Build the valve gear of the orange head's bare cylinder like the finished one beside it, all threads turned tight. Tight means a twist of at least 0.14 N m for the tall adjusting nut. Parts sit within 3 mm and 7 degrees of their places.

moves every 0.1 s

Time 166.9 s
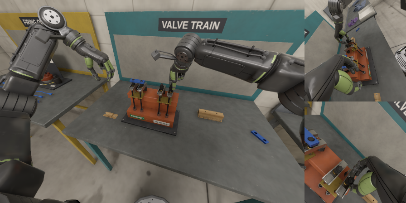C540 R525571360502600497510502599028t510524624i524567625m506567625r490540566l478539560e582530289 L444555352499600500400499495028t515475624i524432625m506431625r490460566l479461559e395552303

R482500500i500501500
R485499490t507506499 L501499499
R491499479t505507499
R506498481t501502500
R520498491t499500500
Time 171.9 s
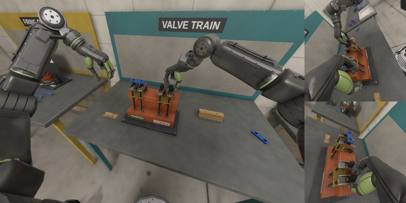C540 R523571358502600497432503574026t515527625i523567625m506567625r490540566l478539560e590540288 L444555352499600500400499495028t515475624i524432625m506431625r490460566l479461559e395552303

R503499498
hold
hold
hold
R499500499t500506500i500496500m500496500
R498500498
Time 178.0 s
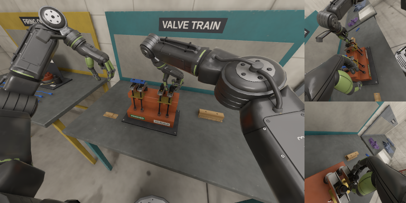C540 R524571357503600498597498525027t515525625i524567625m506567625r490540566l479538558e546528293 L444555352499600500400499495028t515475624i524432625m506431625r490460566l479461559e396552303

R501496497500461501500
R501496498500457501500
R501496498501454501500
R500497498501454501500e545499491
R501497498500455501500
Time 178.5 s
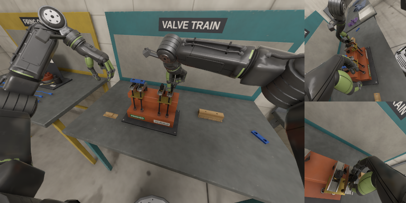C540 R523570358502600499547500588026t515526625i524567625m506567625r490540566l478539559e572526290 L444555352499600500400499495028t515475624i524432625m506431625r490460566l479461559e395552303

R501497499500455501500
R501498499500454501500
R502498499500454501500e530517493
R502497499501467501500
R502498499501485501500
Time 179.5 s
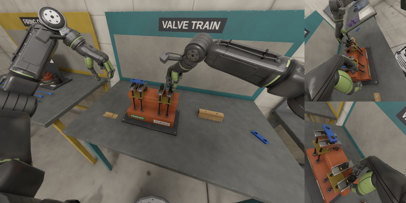C540 R524570358501600499475501597026t515526625i524567625m506567625r490540566l478539559e589533286 L444555352499600500400499495028t515475624i524432625m506431625r490460566l479461559e395552303

R500502498
Ri500495500m500495500
R501500498500503500500t500505500i500495500m500495500
R501500498500515499500t500500499i500495500m500495500
R500500499500527499500t500502499i500499500m500499500
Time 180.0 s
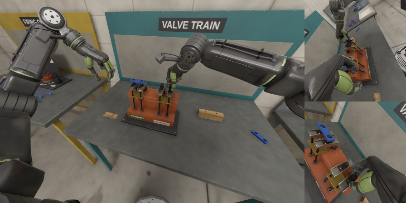C540 R523571358502600498490502599015t515531625i524561626m506561626r490540566l478539559e587532287 L444555352499600500400499495028t515475624i524432625m506431625r490460566l479461559e395552303

R500500499500533500500t501510497i499496498m500496498r500500499l500500499
R501500498500535500500t502519494i498494497m499493496r500500497l501500497e474487506
R501500498500535500500t504524492i498491496m499490495
R500499499500535499500t505522493r500500497
R501500500500535499500t507520493i498490497r500500497l501501498
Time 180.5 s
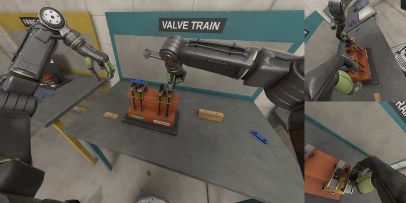C540 R523571357502600498552501585011t510534624i524559624m506560625r490540562l479539556e574526290 L444555352499600500400499495028t515475624i524432625m506431625r490460566l479461559e395552303

R501500500500533499500i498491497l501500498e465497506
R501500499500521500500t512520493r500500497l500500498
R501499498500508500500t514520493r500500497l500500498
hold
Rt517520493m500489495r500501498l500501498
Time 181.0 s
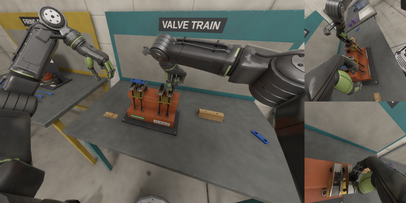C540 R523571357502600498571500570010t507535623i524558624m506561625r491540559l479540553e565525292 L444555352499600500400499495028t515475624i524432625m506431625r490460566l479461559e395552303

R502500499500503500500t517524491i498491497m500487494
R502500499500515500500t518527489i497489496m499486494r499501498
R502500499500526500500t518528488m499485493r499501499l500501499
R501500499500520499500t519529487i497488495
Rt519529487r500501499l500501499
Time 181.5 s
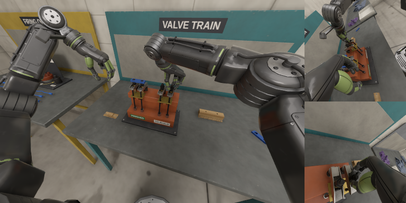C540 R524571357503600498587499549010t515535624i524558624m506562625r490541557l478541552e558527293 L444555352499600500400499495028t515475624i524432625m506431625r490460566l479461559e396552303

Rt511528487r500501499
hold
R502500499500503501500t510527489r500502499
R503500499500513500500t510525490i496490496m499487494
R503501499500523500500t510523490i497491496
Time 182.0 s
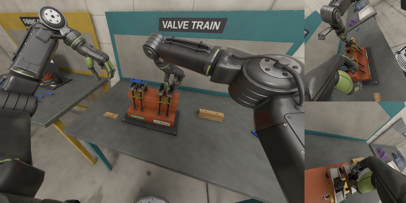C540 R523571358502600498592499538011t515534624i524558624m506562625r490543556l478542551e555527294 L444555352499600500400499495028t515475624i524432625m506431625r490460566l479461559e396552303

R503501499500529500500t510523490
R503501498500528499500t512523491i497492497e458507498
R504501497500518499500i497494498
R502499494500507500500t500516494
Rt492509496m500492497
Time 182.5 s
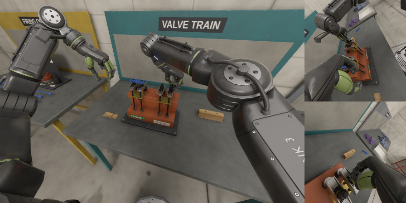C540 R524571358502600498600498507000t528550618i522554623m506555622r490543556l478542551e541530293 L444555352498600500400498495028t515475624i524432625m506431625r490460566l479461559e395552302

Rt491504499i500495499
Rt494503500i500495499m500496499
Rt492494502i501502500m500502500r500499502l500499501
R497499496t490476506i501514501m500514502r500497506l500499503
R497496496499496501500t488465506i501516501m500518502r500498507l501497506
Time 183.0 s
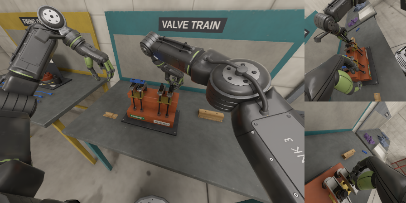C540 R524570358502600498600498507002t527546619i523563625m506563624r490541559l478541553e541530293 L444555352499600500400499495028t515475624i524432625m506431625r490460566l479461559e395552302

R497493496499493501500t487461506i501518501m500521502r500499505l501498507
R497487495499489501500t485463503i500513500r500500502
R500480496500486500500r500500502
R508481497501486500500t498496500m500502500r500500502
R517489496501488501500t502505500l500500501
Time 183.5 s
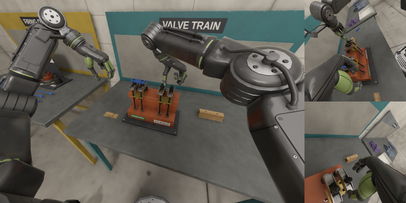C540 R526563357503600498596498527056t513508624i524579625m506580625r490541564l479539559e548524292 L444555352499600500400499495028t515475624i524432625m506431625r490460566l479461559e396552303

R532503493500493501500t503507501r500500502
R545515489
R550521486r500499501
R550520486
R549520486
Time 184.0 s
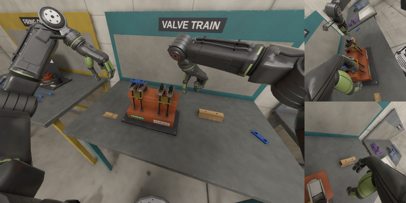C540 R549572351502600498595499531050t515514625i524579625m507580625r490540566l478539560e575524289 L444555352499600500400499495028t515475624i524432625m506431625r490460566l479461559e395552303

R549521486
R550521487
R550521487500501500500e539510482
R550521487e536509480
R549520487e534511479
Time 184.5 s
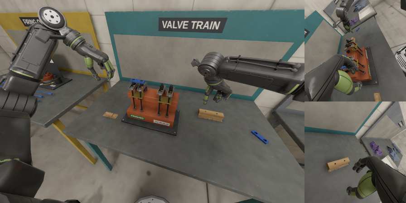C540 R575584345502600498595499530050t515514625i524579625m507580625r490540566l479539560e598530280 L444555352499600500400499495028t515475624i524432625m506431625r490460566l479461559e395552303

R549521487e533513478
R550521487e531513476
R550521487e528513475
R550522487e526514475
R549520487e523515476
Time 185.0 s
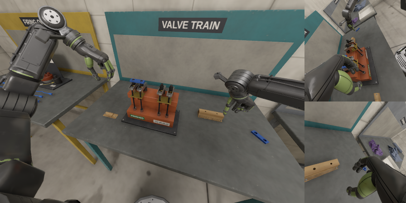C540 R602596338501600497595500531050t515514625i524579625m507580625r490540566l479539560e614537266 L444555352499600500400499495028t515475624i524432625m506431625r490460566l479461559e395552303

R549520487501501501500e521514475
R549522487e518513476
R550521487
R549521487
R549521486
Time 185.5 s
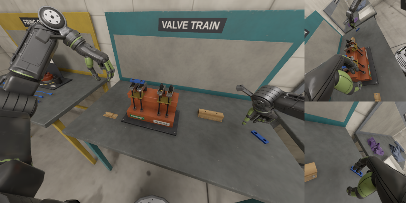C540 R628609332500600498595501530050t515514625i524579625m507580625r490540566l479539560e624545252 L444555352499600500400499495028t515475624i524432625m506431625r490460566l479461559e394552303

R549520487
R549521487e507509485
R544523488500501499500
R538523490
R522522493
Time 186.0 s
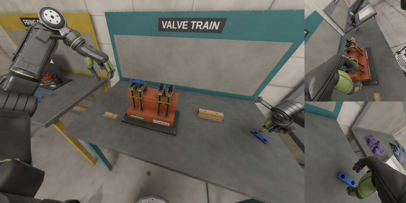C540 R652621326500600497596501529050t515514625i524579625m506580625r490540566l479539560e628551245 L444555352499600500400499495028t515475624i524432625m506431625r490460566l479461559e394552303

R507519497
R500511499
R499503499
hold
hold
hold
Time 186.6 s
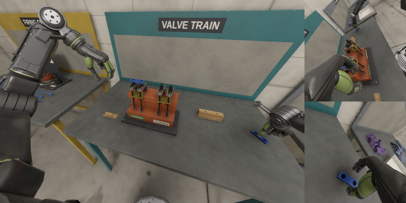C540 R652626325500600497596501529050t515514625i524579625m506580625r490540566l479539560e628553245 L444555352499600500400499495028t515475624i524432625m506431625r490460566l479461559e394552303

hold
R498498500
R497497500
hold
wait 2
R499505498t500505500i500495500m500495500
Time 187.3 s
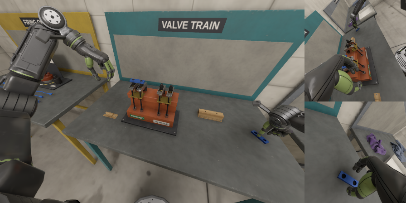C540 R652625326500600497596501529050t515514625i524579625m507580625r490540566l479539560e628553245 L444555352499600500400499495028t515475624i524432625m506431625r490460566l479461559e394552303

R499510498
R499512499m500495500
R500511499t500504500i500496500m500495500
R500509499t500504500i500496500m500495500
R499505499t500504500i500496500m500495500
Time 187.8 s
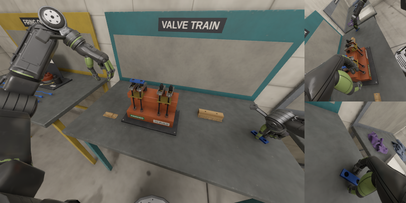C540 R652631325500600497596501529037t515520625i524573625m506572625r490540566l479539560e627555246 L444555352499600500400499495028t515475624i524432625m506431625r490460566l479461559e394552303

Rt500505500i500496500m500495500
Rt500505500i500496500m500495500
R500500499t500505500i500496500m500495500
Rt500506500i500496500m500495500
Rt500506500i500496501m500495500
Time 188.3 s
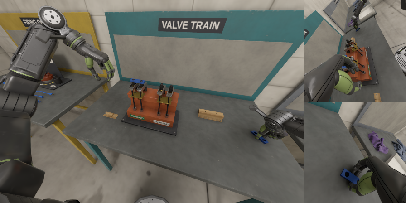C540 R652632326500600498596501529025t515526625i523567625m506564626r490540566l479539560e628555247 L444555352499600500400499495028t515475624i524432625m506431625r490460566l479461559e395552303

Rt500507499i500496500m500494499
Rt500502499i500495500m500499499
Ri500493499
R500499499t500506498i500498499m500497499
R499497499t501512498i500498499m500495499r500500499l500501498
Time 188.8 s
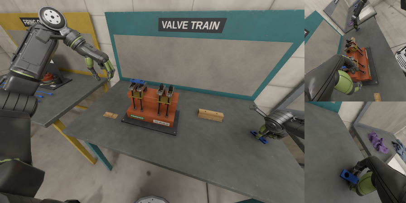C540 R652632326500600497596501529021t515526625i524562626m507563625r490540566l479539560e627555247 L444555352499600500400499495028t515475624i524432625m506431625r490460566l479461559e394552303

R499493499t501516496i499496498m499493498r500500497l501500497
R499486499l501501497e500493499
R497480500i499493498m499492497r500500497l501501497e500490497
R484474503500497501500t501513497r500500497e500490498
R469469507500493500500l500500498e500490498
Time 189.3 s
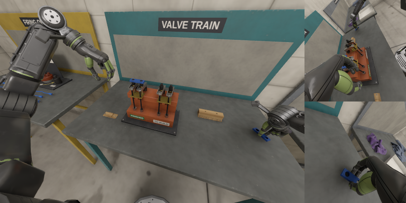C540 R649624326499600498595501531019t515529624i524563625m506563626r490540562l479540555e628551245 L444555352499600500400499495028t515475624i524432625m506431625r490460566l479461559e394552303

R460465510500490500500r500500497l500500498e499489500
R457464511500490500500e497486504
R456465510500490500500i499494498r500501497l500501498e496486506
R456464510500490500500e495486508
R457465510500489500500e493485512
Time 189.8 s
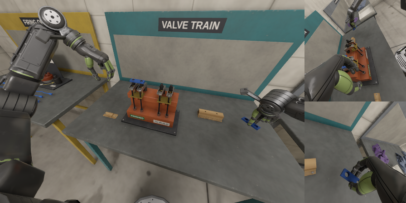C540 R627606332500600498588501548019t515528625i524563625m506562626r490541558l479541553e626545247 L444555352499600500400499495028t515475624i524432625m506431625r490460566l479461559e394552303

R456465510500489500500r499501498l500501498e492485513
R456465510500490501500e490484515
R457466510500490501500e488483517
R456465510500490500500r500502499
R457466510500490500500
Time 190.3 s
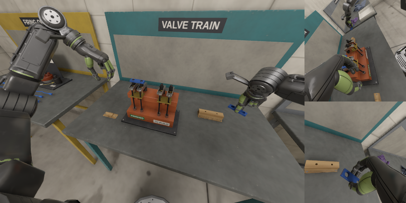C540 R603588338501600498577501564019t515528625i524563625m506562626r490542556l478542551e621536255 L444555352499600500400499495028t515475624i524432625m506431625r490460566l479461559e395552303

R457466510500489500500
R457466510500489500500
R455467510500490501500e479480519
R455470510500490501500
R454473510500490500500
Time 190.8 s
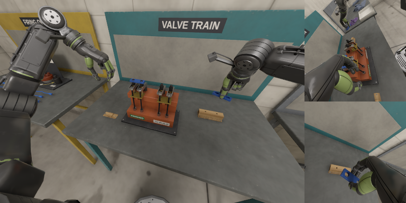C540 R579571344501600498563501577019t515528625i524563625m506562626r490543556l478542551e611526265 L444555352499600500400499495028t515475624i524432625m506431625r490460566l479461559e395552303

R453477510500490500500
R452480511500490500500e472487520
R451483511500490500500e470488520
R450487511500490500500e468492521
R449490511500489501500e467495521
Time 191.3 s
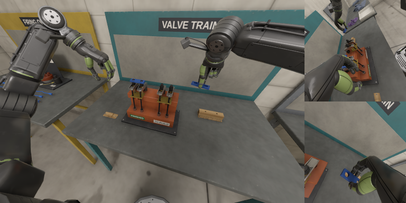C540 R553561351502600497547502588019t515528625i524563625m506562626r490543556l478542551e596520276 L444555352499600500400499495028t515475624i524432625m506431625r490460566l479461559e395552303

R448491512500489501500e465496520
R447491512501490501500e462497520
R448493512501490500500e461499518
R452495511501490500500e461501516
R463501507500493501500e471503512
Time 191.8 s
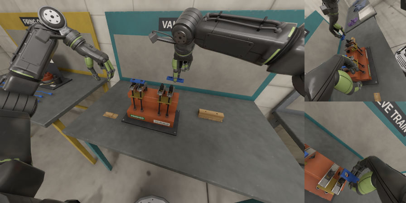C540 R525557358502600498529502596019t515528625i524563625m506562626r490543556l478542551e576518285 L444555352499600500400499495028t515475624i524432625m506431625r490460566l479461559e395552303

R476508504500496501500
R491511501501498500500
R499510499501499500500
R502505498
hold
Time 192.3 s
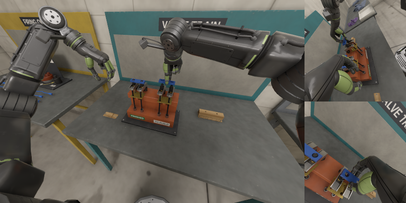C540 R518562360502600498525502597019t515528625i524563625m506562626r490543556l478542551e572521288 L444555352499600500400499495028t515475624i524432625m506431625r490460566l479461559e395552303

hold
hold
hold
hold
R503499498
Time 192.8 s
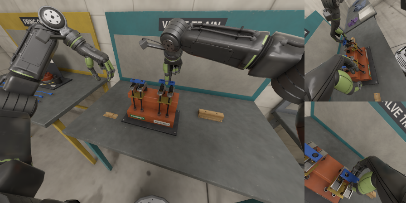C540 R518562360502600498525502597019t515528625i524563625m506562626r490543556l478542551e572521288 L444555352499600500400499495028t515475624i524432625m506431625r490460566l479461559e395552303

hold
hold
hold
R500501498500500499500
R500503498500501498500
R500504498
